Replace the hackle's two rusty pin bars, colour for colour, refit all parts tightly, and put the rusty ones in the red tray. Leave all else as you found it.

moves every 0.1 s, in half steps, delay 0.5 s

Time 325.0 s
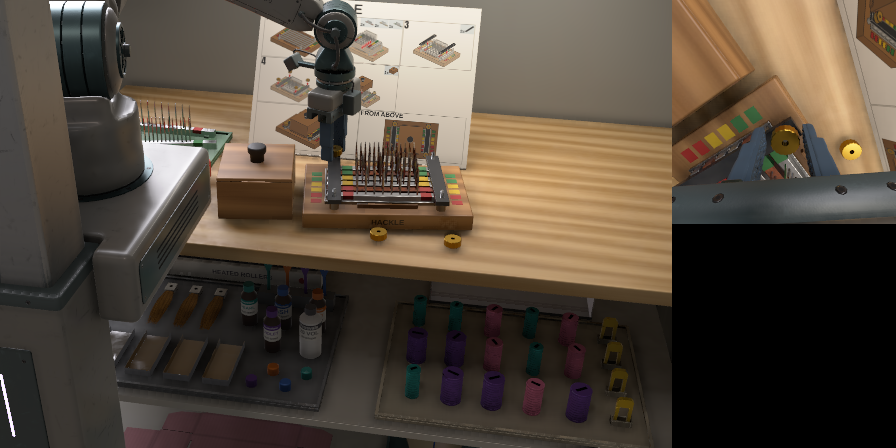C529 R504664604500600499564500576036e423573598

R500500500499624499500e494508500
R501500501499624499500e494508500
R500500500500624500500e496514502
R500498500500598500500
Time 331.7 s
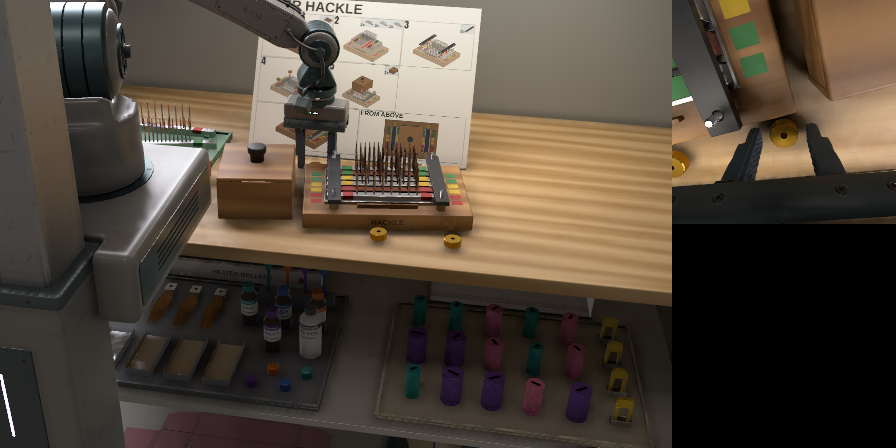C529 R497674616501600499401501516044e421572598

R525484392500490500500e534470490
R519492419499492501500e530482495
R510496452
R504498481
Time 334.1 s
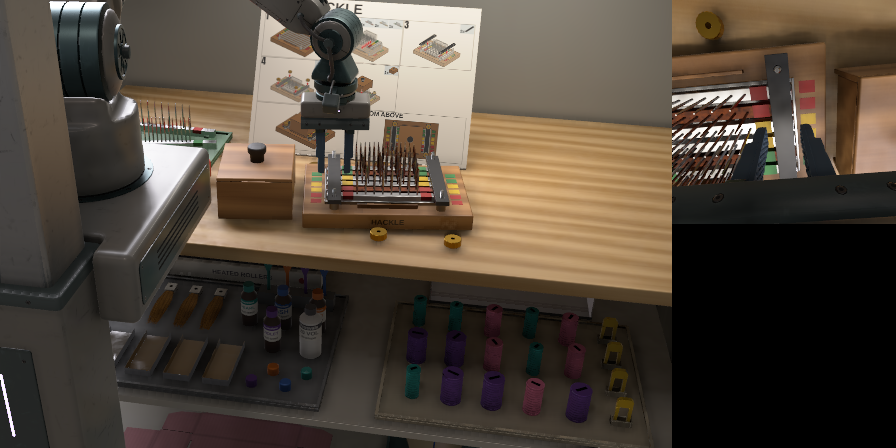C529 R505663583501600500400501499032e429560595

hold
hold
hold
hold
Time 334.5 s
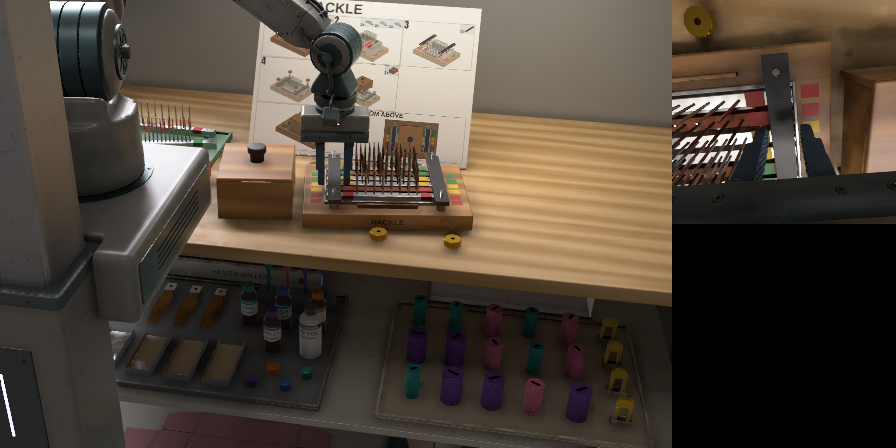C529 R505667583501600500400501499032e430563596

hold
R500486500
R500468500
R500450500
R503440500e487466491
R516436498e495470490
R532444492
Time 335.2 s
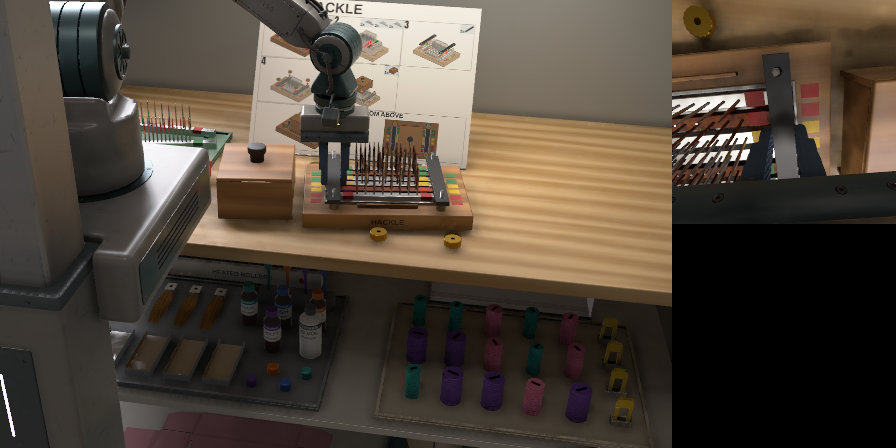C529 R505667583501600500400501499021e430562596

R569466485
R604488480e593516494
R624500473e611530489
R628502472e614532481
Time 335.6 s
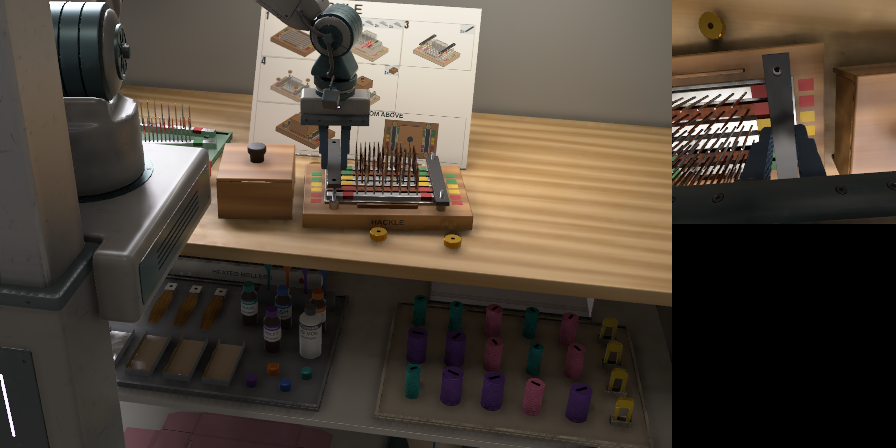C529 R505658583501600500400501499021e428557594

R626500473e614532472
R626500473e612534465
R628500472e609534457
R626500473e610536447
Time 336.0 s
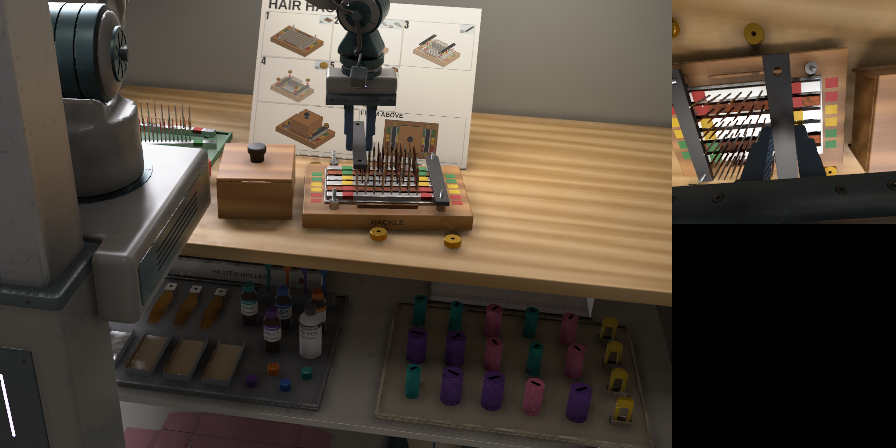C529 R521650579500600499400500499021e445557592

R618500474e600538443
R603506478e589542443
R567532486
R531562496
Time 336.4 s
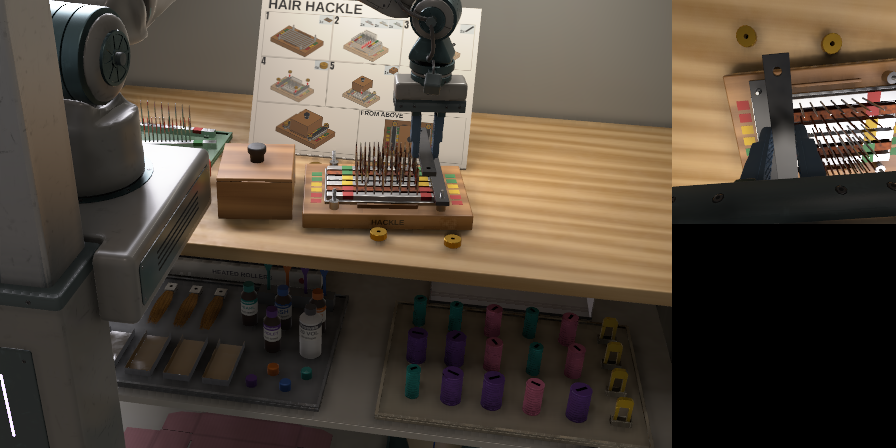C529 R548650574500600499400500499021e468564585

R507584501
R500588503
R500584500e507552496
R500572500e508550494
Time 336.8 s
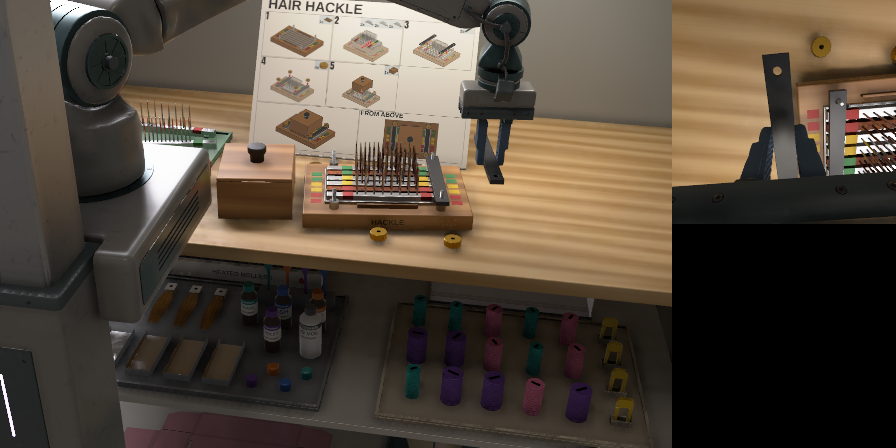C529 R569651569500600499400500499021e484571576

R499550501
R497528500
R500508500
hold
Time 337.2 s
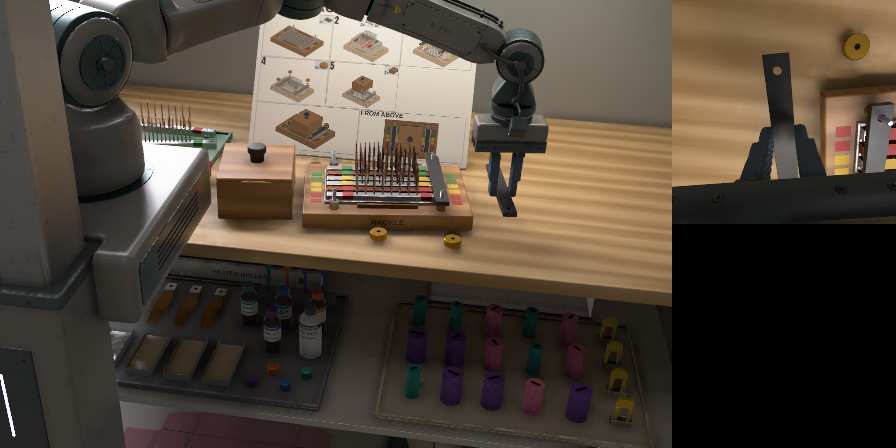C529 R573667568501600499400501499021e490580573

hold
R500502500500502500515
hold
hold
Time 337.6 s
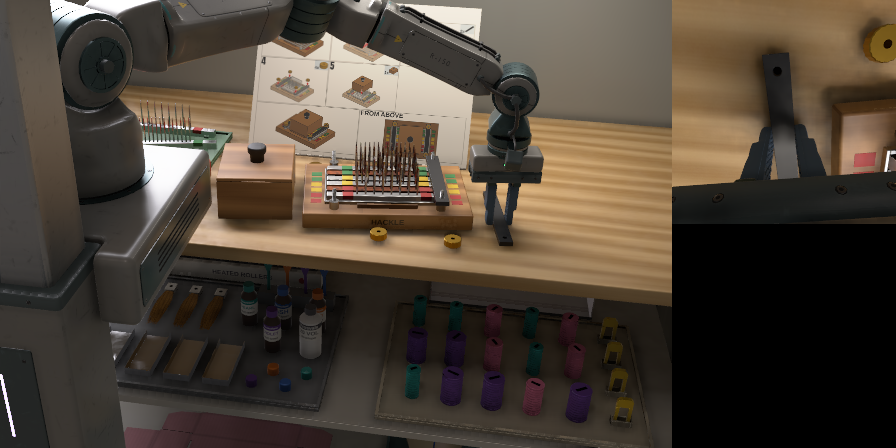C529 R573678568501600499400501498021e491588572

hold
R499498499
R497478500
R492452506
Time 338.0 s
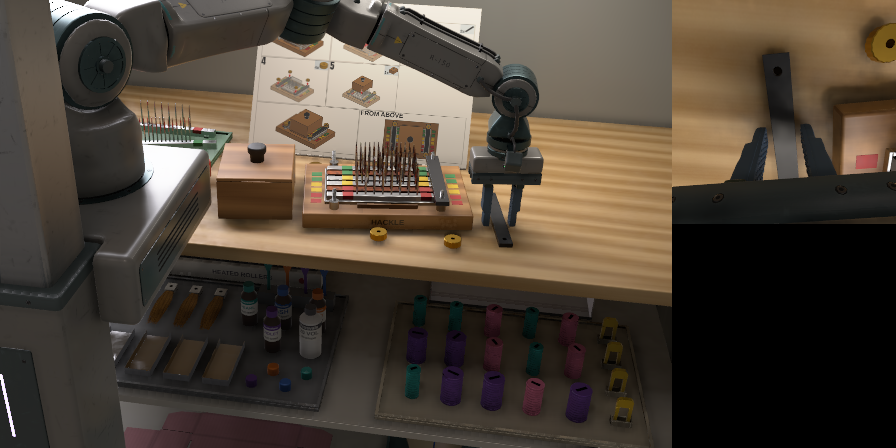C529 R574678568501600499400501499036e491588571

R463428525
R429418543500498500496e426434559
R407418558e406432565
R404426558e403438557
R421444546
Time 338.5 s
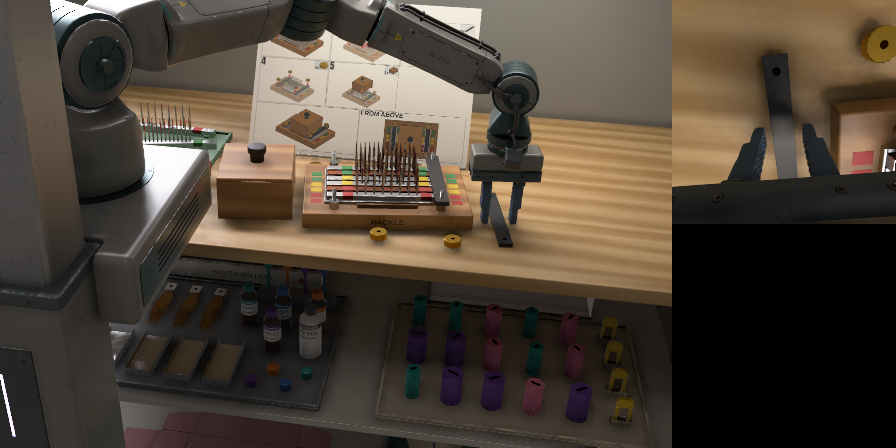C529 R573675568501600499400501499036e491587572

R444462533
R474482516
R493494504
hold
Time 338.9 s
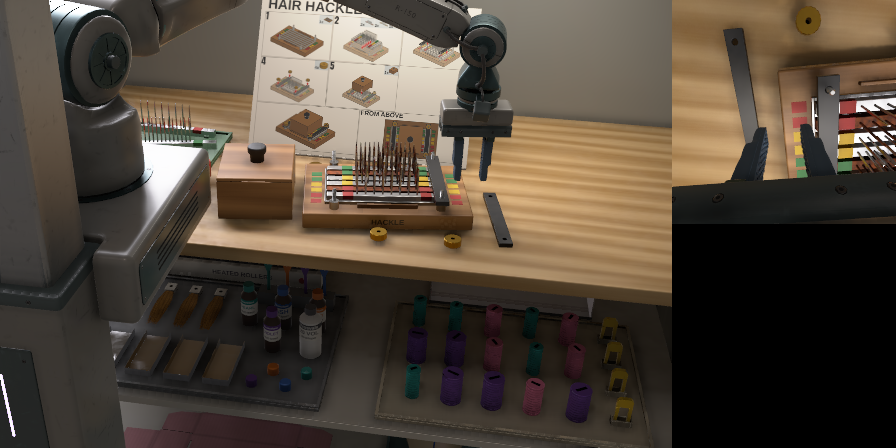C529 R556657579501600500400501499032e472571585

hold
R500520497
R500544494
R500562494e511538502
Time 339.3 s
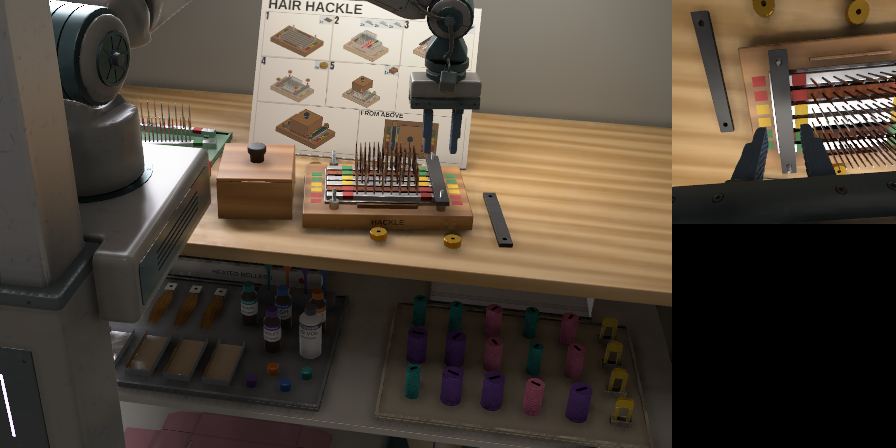C529 R549652583501600500400501499032e465566588

R500564497e509540503
R500548500e507530501
R500528500e506518500
R499512499
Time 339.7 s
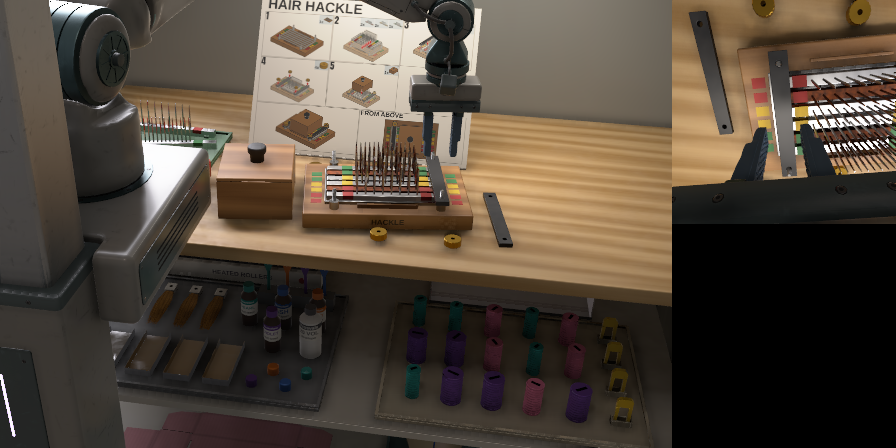C529 R549656583501600499400501499032e466568587

hold
hold
R500500500500500500468
hold
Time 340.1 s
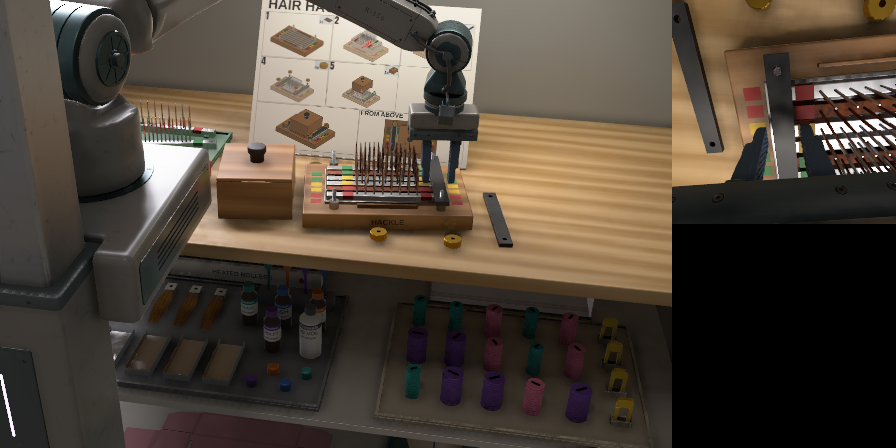C529 R549667582501600500400501499032e467574588

hold
hold
hold
hold
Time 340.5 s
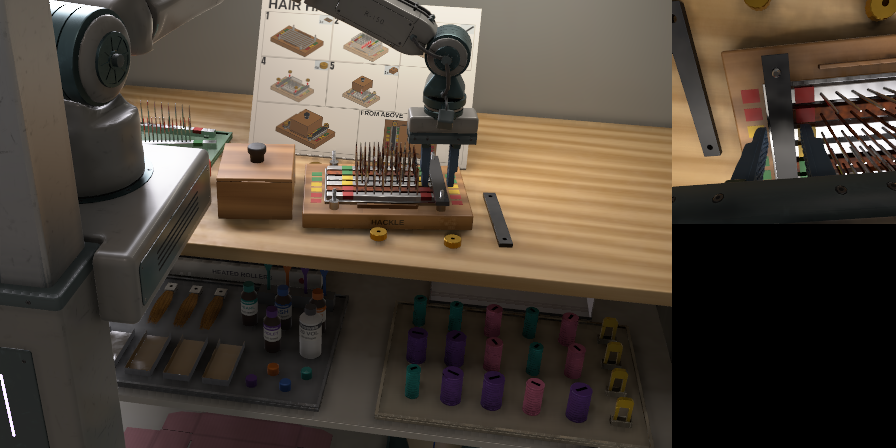C529 R549667582501600500400501499023e467575588

R500486500
R500470500500502500500
R503456497500514500500
R508454491499532501500
R530466465500560500500e522496488
R550486438500576500500e546514477
R565514416501582501500e567528464
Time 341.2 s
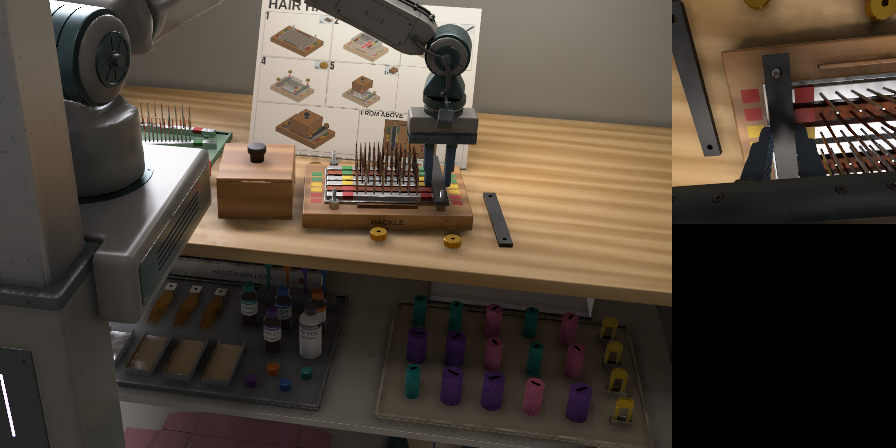C529 R549666582501600499400501499021e467574588

R573530407501584499500e575536455
R575538403500586500500e582544445
R576538404500586500500e577542438
R575542406501582499500
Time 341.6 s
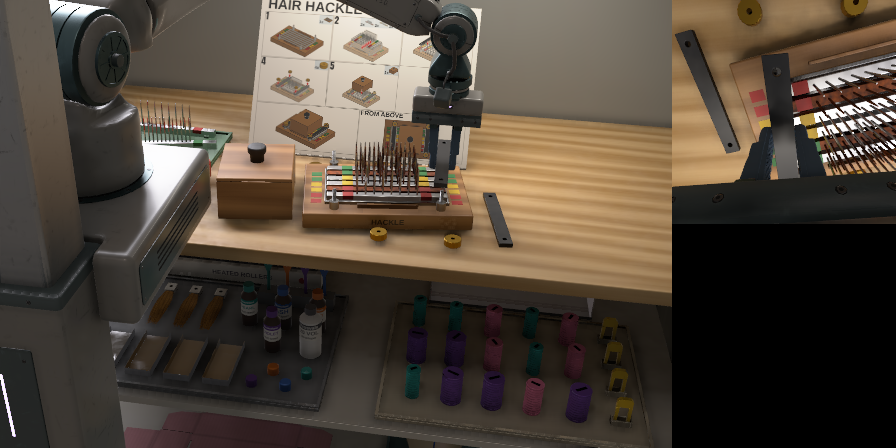C529 R551658579501600499402501521021e468570587

R568546413501578499500
R547550438500572500500e548550443
R527550465499560499500e526546467
R509538487499536499500e507530487
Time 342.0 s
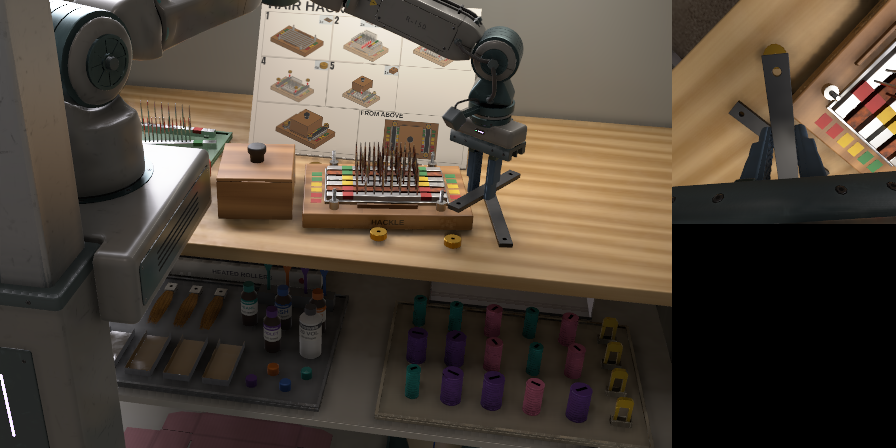C529 R568664558500600499438501579021e488580574

R503522497501514499500
hold
R500502500500500500500
hold
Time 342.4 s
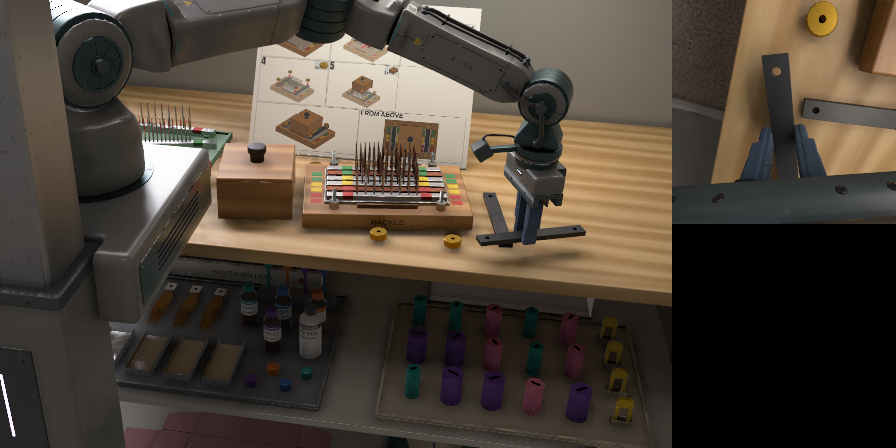C529 R580673543500600500483500598021e498587563

hold
hold
Re508474491
Re516450482
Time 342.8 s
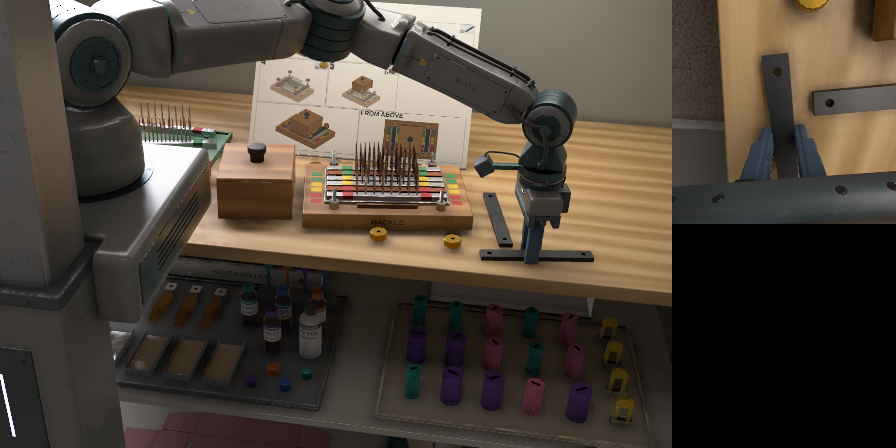C529 R581678542501600500499500600021e500591561

Re516442477
R499500501
hold
R500500503e529424445
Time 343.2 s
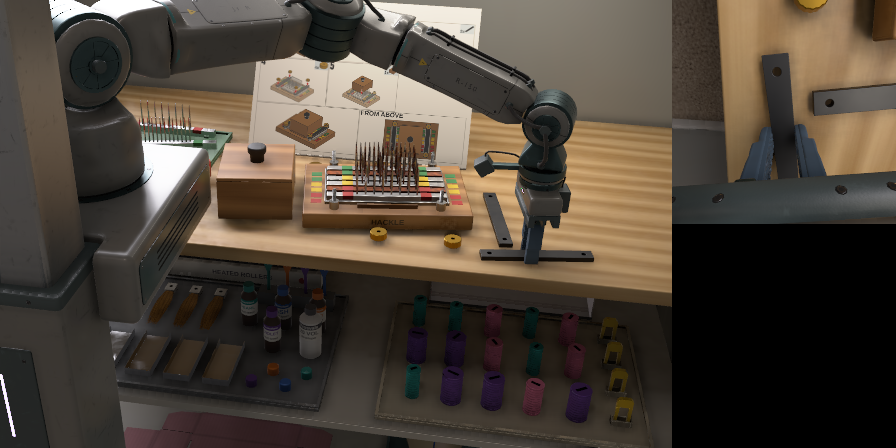C529 R581678542500600499499501600021e500590561

Re537410428
Re530430433
R502500504e520460450
R500498503e517468453
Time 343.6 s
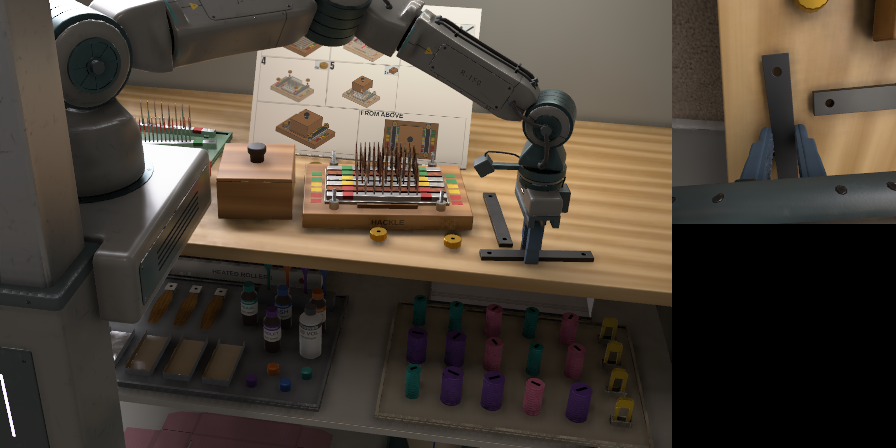C529 R581678541500600499499501600021e502584559

R501498501e515472451
Re515478451
Re513482454
Re510488463
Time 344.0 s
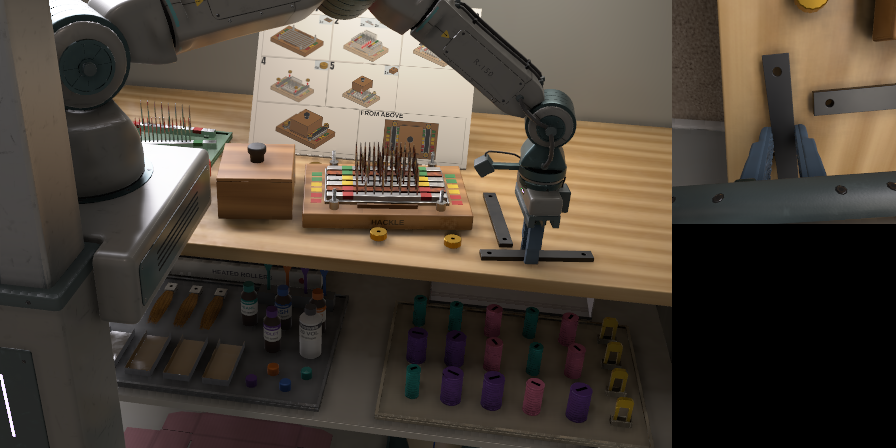C529 R581679541500600499499501600021e507572549

R500498500
R500498500
hold
hold
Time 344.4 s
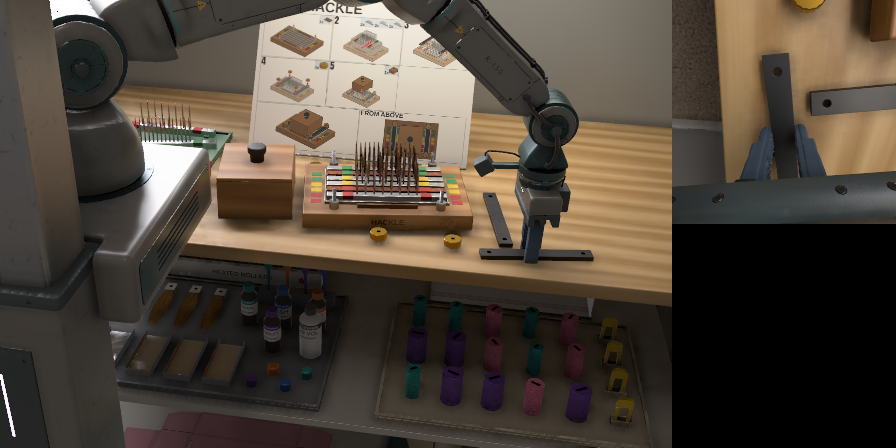C529 R581679542500600499499501600021e511566537

R500500500500500500515
R500500500
hold
hold
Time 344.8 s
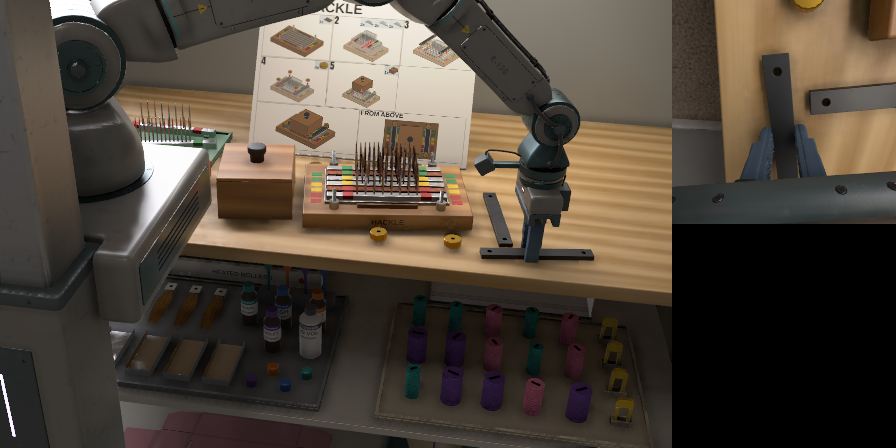C529 R581678542500600499499501600021e512565534

R500498500
R500484500
R496466502
R478448518
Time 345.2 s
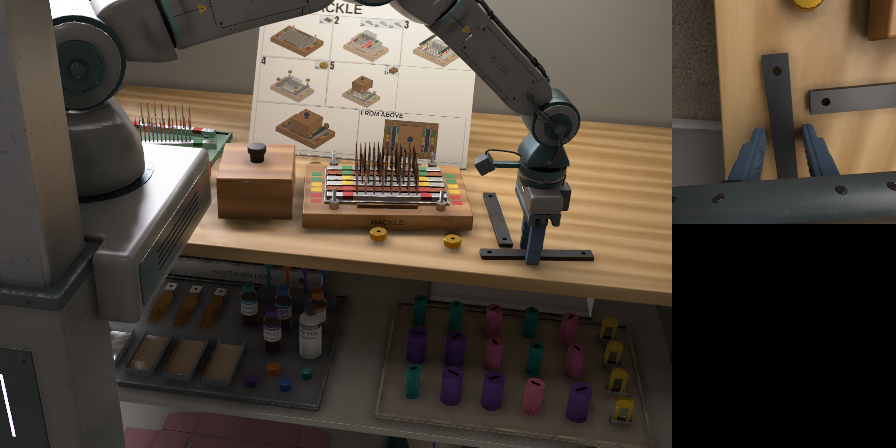C529 R581678542500600499499501600036e512565534

R453436535500500500474
R432438555
R419448564
R412458568
R407460570
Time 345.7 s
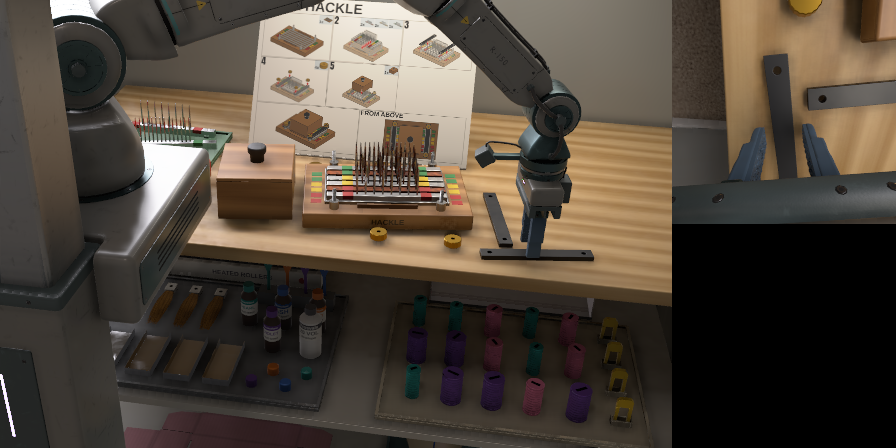C529 R580674542500600499499501600036e511562534

R407460570500498500500
R410460569
R412462568499500501500
R417466565
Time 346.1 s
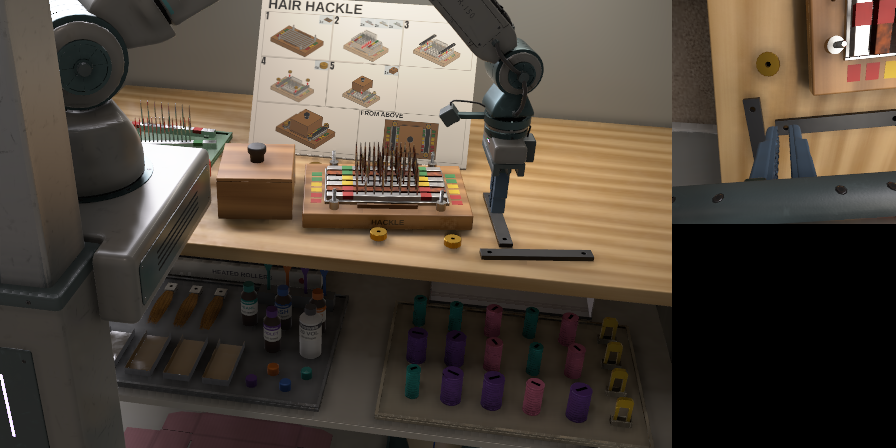C529 R566662554501600500499500600010e503546541

R435472552
R456482533
R478492515
hold
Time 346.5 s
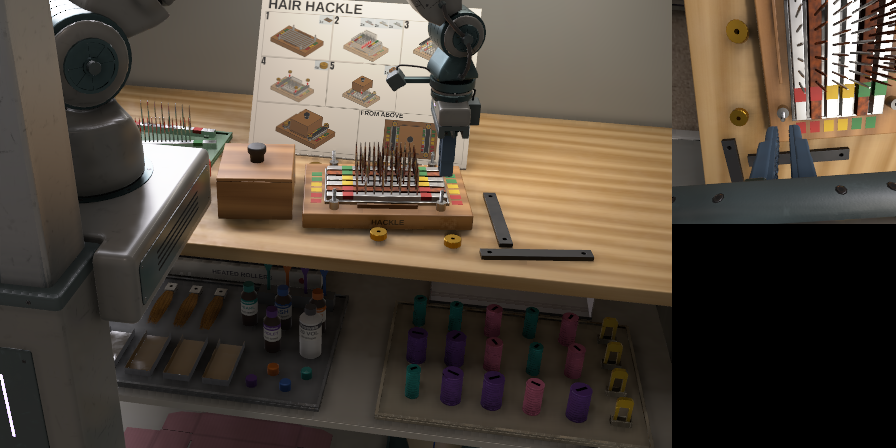C529 R544653570501600500499500600010e486530551

hold
R501500499
hold
hold
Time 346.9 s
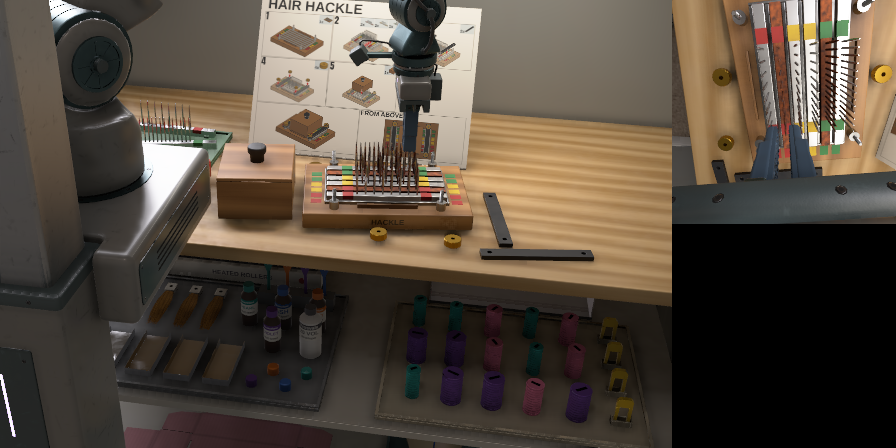C529 R534648578501600499499501600010e478526555

R480502498
R460510496
R459526497
R474542498
R490550499
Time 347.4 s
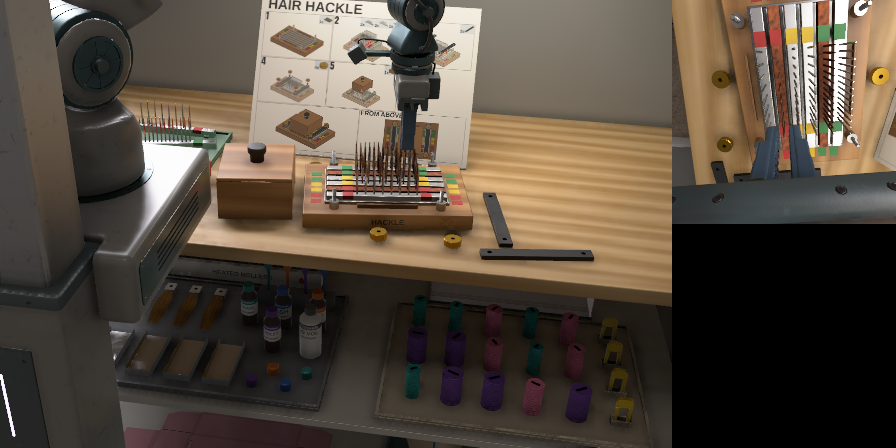C529 R534648578501600499499501600010e478526555

R497546500
R499534501
R500524500
R500512500
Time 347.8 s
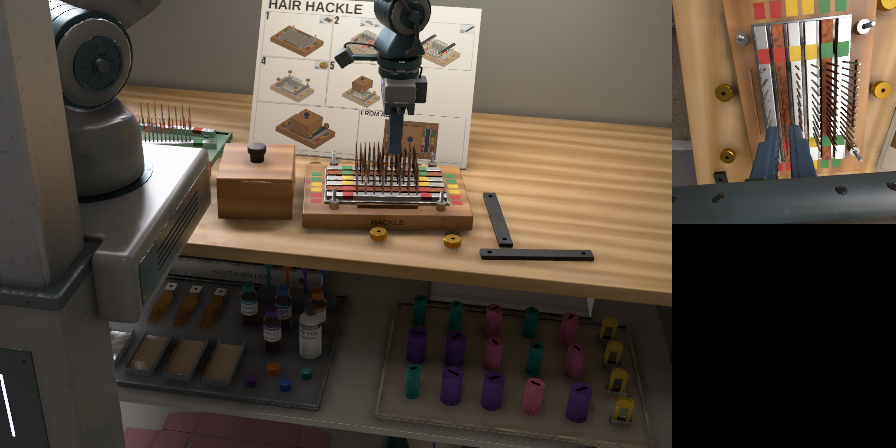C529 R528652577501600499499501600010e477526556

hold
hold
R500498500500500500490
hold
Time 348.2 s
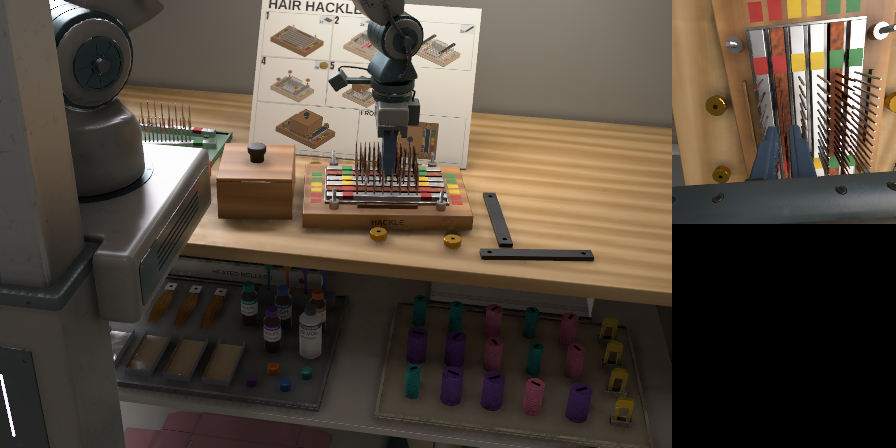C529 R527660577500600499499501600010e480530558

hold
hold
hold
hold
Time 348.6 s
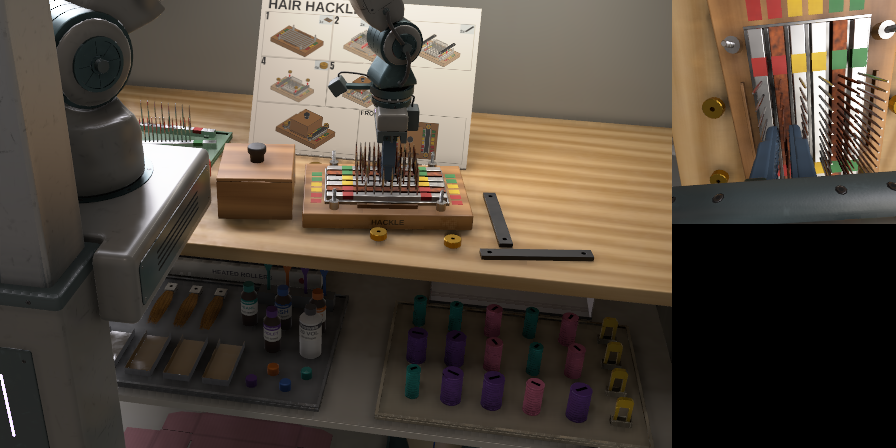C529 R527662577501600499499501600010e480531558

R500484500
R500466500
R500446500
R499430499
R493412496
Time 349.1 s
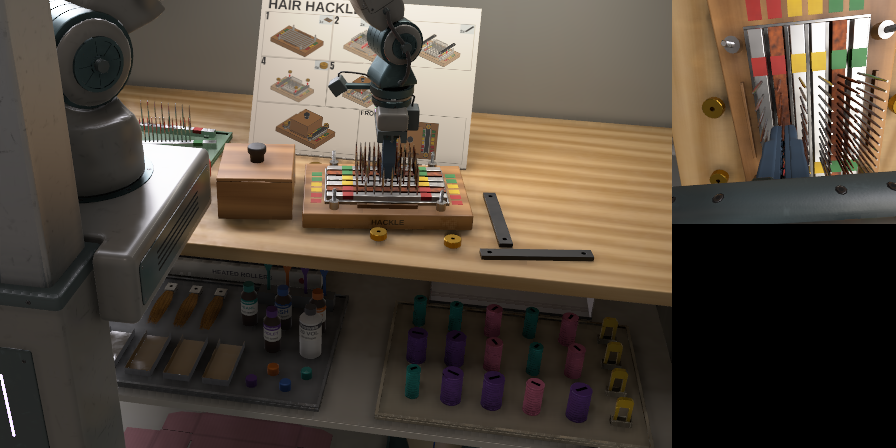C529 R527662577501600499499501600002e480531558

R481406491
R451430476
R419464460
R396488450
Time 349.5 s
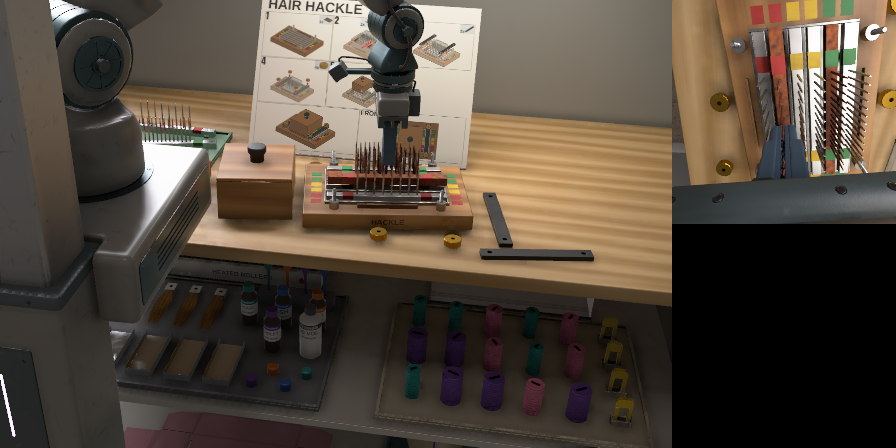C529 R527652577501600499499501600002e476524555

R389496446
R385500444
R389502446
R401514451
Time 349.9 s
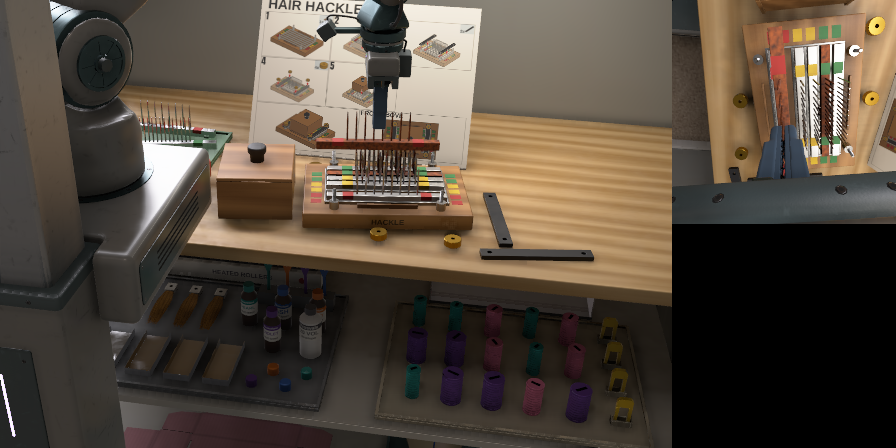C529 R517638572501600500499500600002e465512549

R419530460
R451556476
R478578491
R496588499
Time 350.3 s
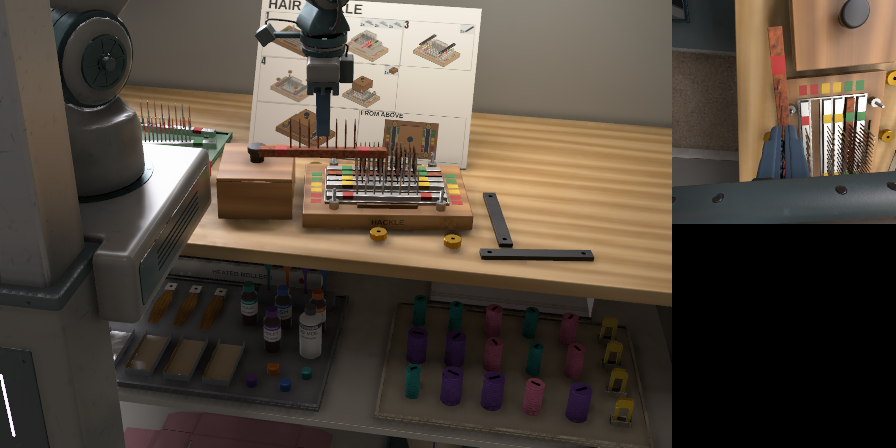C529 R494637561501600500499500600002e454503541

R501588501500500500500
R500578500
R500568500
R500546500
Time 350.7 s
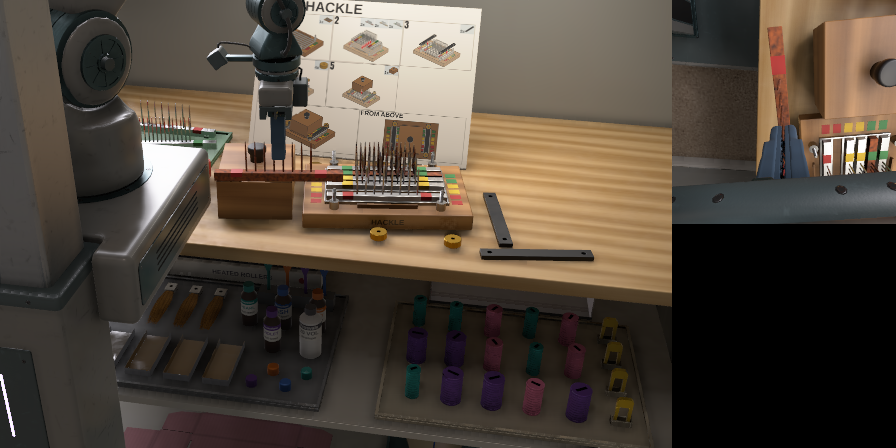C529 R482646555501600500499500600002e454503541

R500526500
R500510500
hold
hold
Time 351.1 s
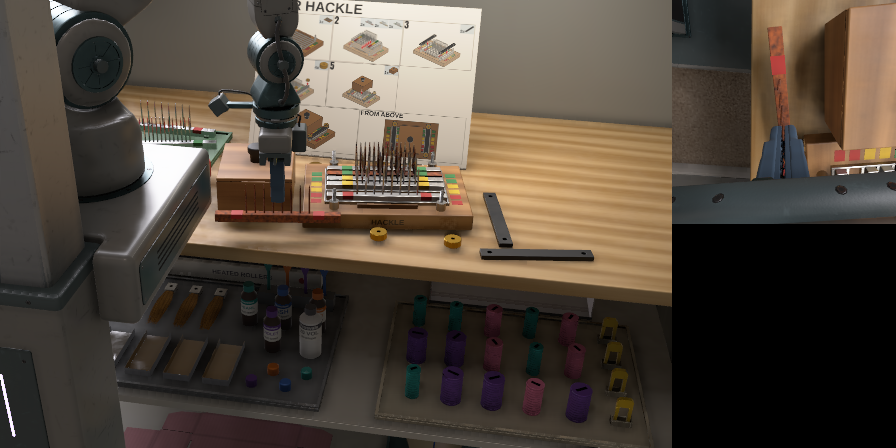C529 R482665555501600499499501600002e474519550

hold
R500500500500500500518
hold
hold
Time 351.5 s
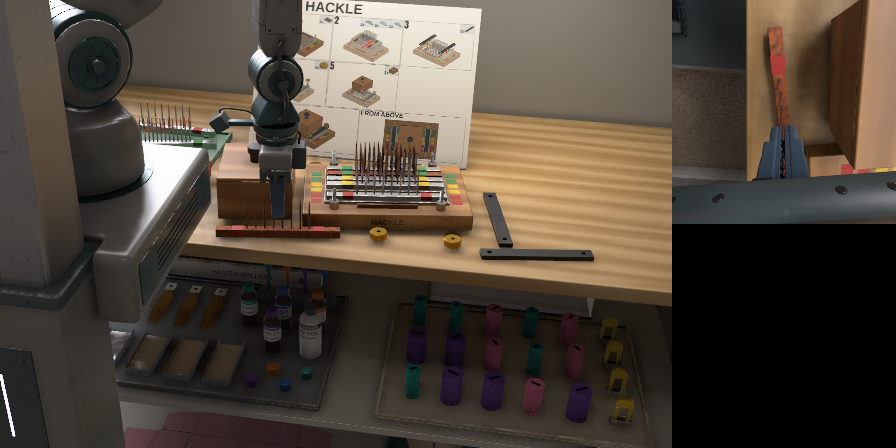C529 R482669555501600499499501600002e478522551

hold
R500496500
R500478500
R496458502
R485444513500502500500
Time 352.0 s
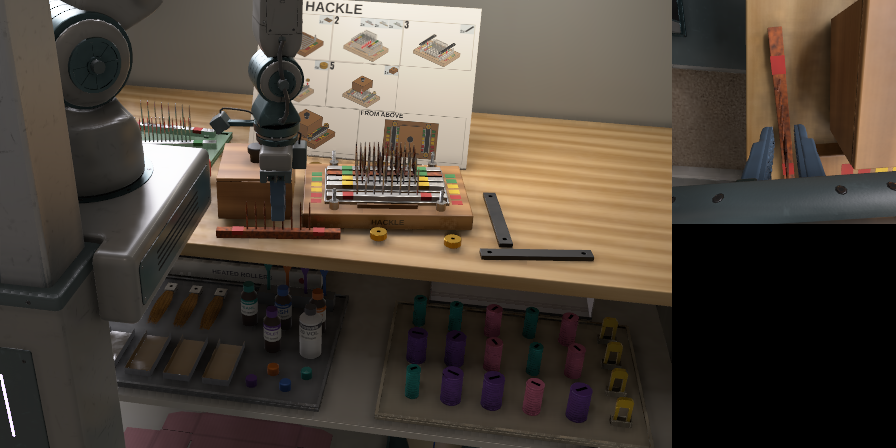C529 R482669555501600499499501600020e478523551

R470442529500504500500
R442460556500504500500
R418482576500506500508
R405496589499506501500
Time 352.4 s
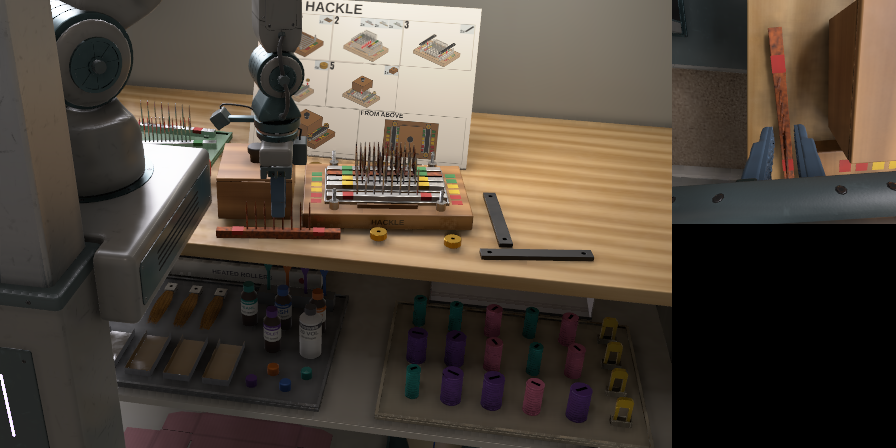C529 R482665555501600499499501600020e474518550

R405500592500506500500
R408500595500504500500
R411500598500504500500
R416498602500506500500
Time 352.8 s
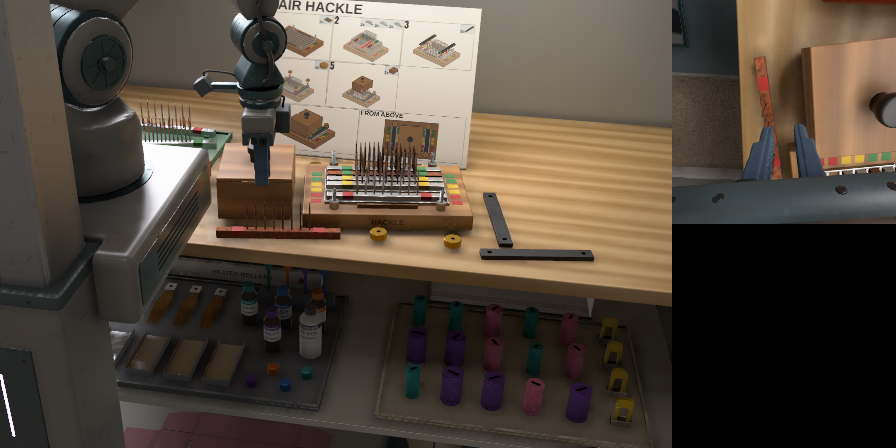C529 R474656563501600500502500600020e461512552

R418496605500506500500
R424494607500506500500
R429494611500506500500
R434492614501506501500
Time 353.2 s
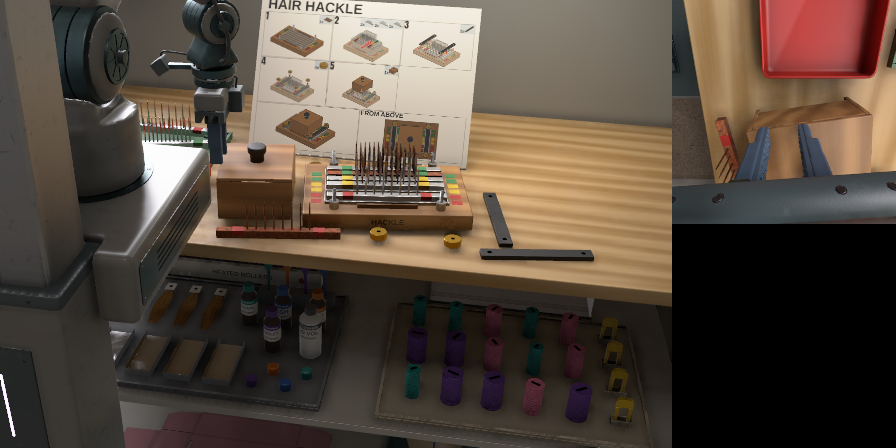C529 R454656583501600499506501600028e439513564

R439492615501504501500
R444490615500504500500
R447490618500506500500
R452488619501506501500
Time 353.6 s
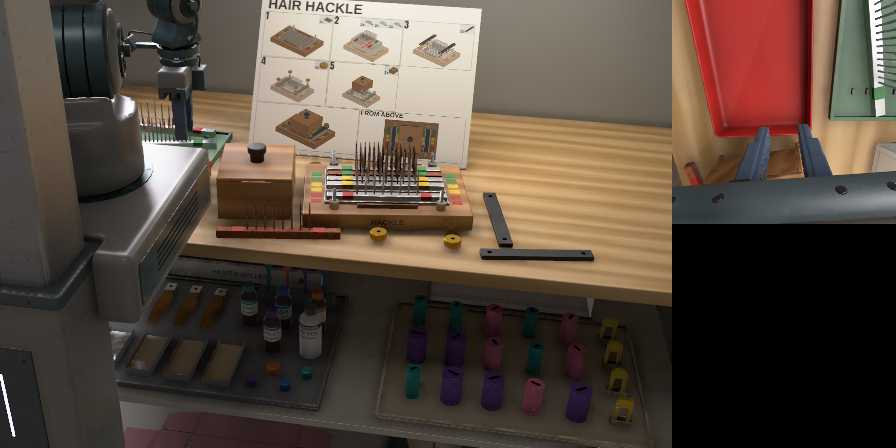C529 R438655605501600499511501599028e417518571

R454488613501506501500
R466490589
R475494559
R490498529
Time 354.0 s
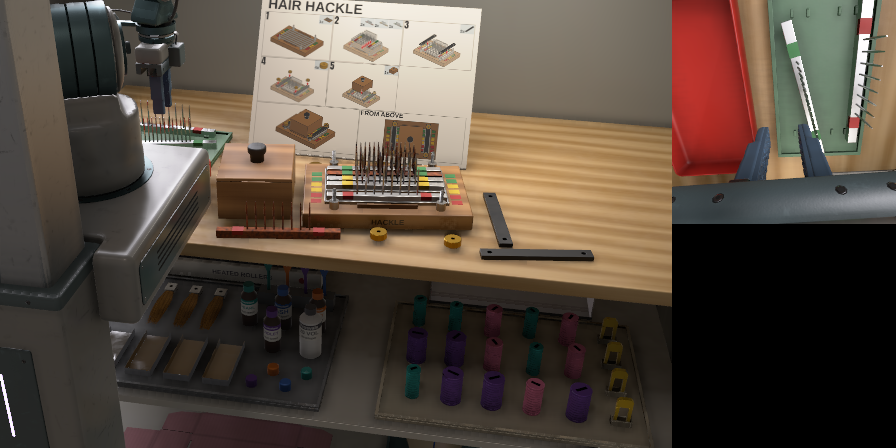C529 R424653633501600499515501599028e401530578

hold
hold
R500498500
R501500501500502500500
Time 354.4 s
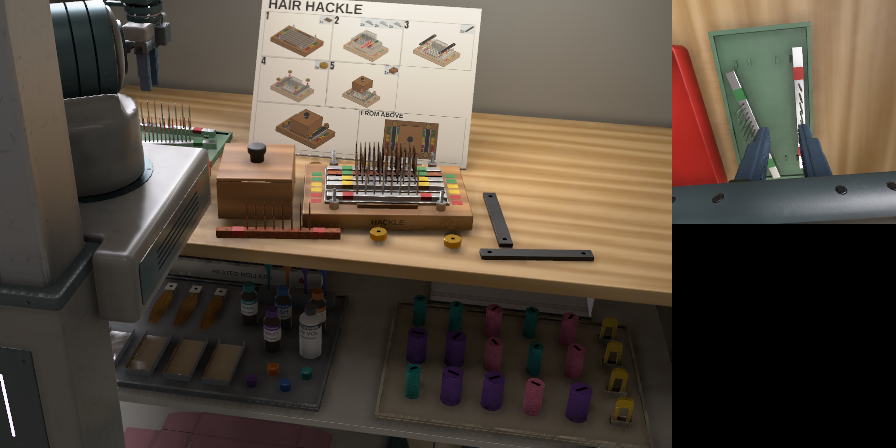C529 R416651652501600499518501598028e398540583

R510510504
R521524504
R530542503
R531556505
R524558503
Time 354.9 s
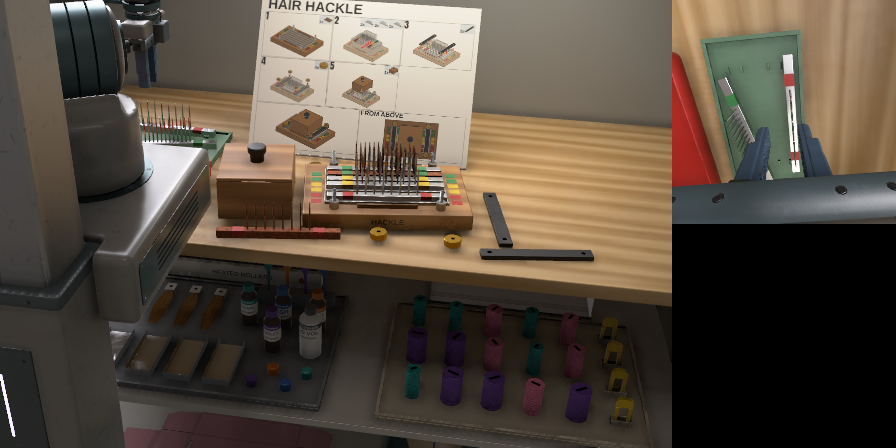C529 R415651653501600499517501598028e398541584

R514550502
R504534501
R500520500
R500508500
